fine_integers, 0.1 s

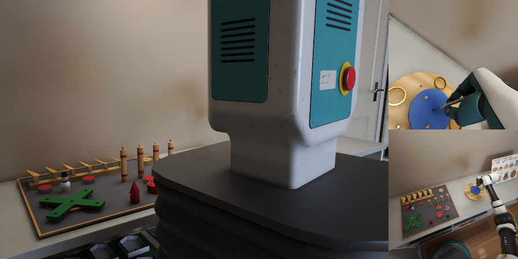R 510 -603 950, 0 -1 -100, 97 -24 0, 0, tips 16 34 125, 17 49 125, 6 44 65, -10 42 57, -22 41 52. Base. Camera -263 427 1205, 70 -69 -20, -70 -71 0
50990,-60328,94970,24714,19263,-178,0,1554,3426,12452,1707,4950,12494,646,4414,6480,-1023,4247,5743,-2150,4132,5187,0,0,0

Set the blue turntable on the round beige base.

50966,-60309,94755,24717,19257,-177,0,1706,4445,12146,1778,4415,12320,643,4477,6535,-1041,4242,5814,-2110,4136,5170,-5,-6,0
